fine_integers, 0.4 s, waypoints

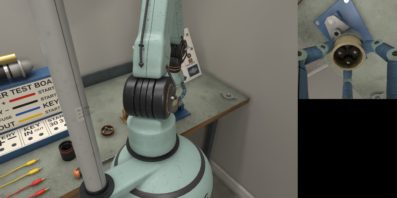R 225 -289 106, 0 1 -100, 43 -90 -1, 55, tips 0 -34 146, 32 18 146, -30 18 146. Base. Camera -446 292 744, 67 -45 -59, -56 -83 -1
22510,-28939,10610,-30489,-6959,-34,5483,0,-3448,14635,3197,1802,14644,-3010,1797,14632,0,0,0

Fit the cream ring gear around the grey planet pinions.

22671,-28841,12603,-30445,-7161,-35,6214,0,-3748,14635,3502,2004,14641,-3262,1999,14631,-8,9,1
